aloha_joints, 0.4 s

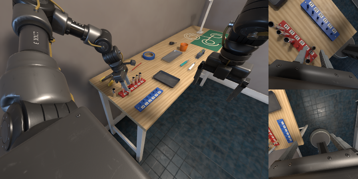R joints 134 -17 -128 75 -47 53 -172, 521 69 267, 0 0 -100, 0 -100 0, 110. L joints -39 117 13 114 -36 12 76, 450 446 82, 19 -28 -94, -83 -56 0, 44. Torso joints 724. Camera 108 57 572, 50 49 -71, 70 -72 0
[-0.685, 2.035, 0.230, 1.994, -0.629, 0.217, 1.334, 0.40, 2.337, -0.290, -2.238, 1.310, -0.825, 0.922, -3.004, 1.00, 0.724]

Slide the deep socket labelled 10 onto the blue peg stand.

[-0.805, 2.062, 0.268, 1.975, -0.560, 0.175, 1.343, 0.04, 2.337, -0.290, -2.238, 1.310, -0.825, 0.923, -3.005, 1.00, 0.724]
